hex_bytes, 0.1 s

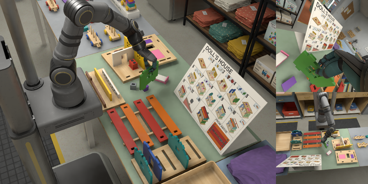R 56 934 1110, 0 100 0, 80 0 -60, 5, tips 13 30 105, 20 48 105, 5 48 105. Base. Camera 1103, 0 70 71, 100 0 0

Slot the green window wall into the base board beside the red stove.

85F6B68058097FA8F3FFF800800800800800800800800800800800800
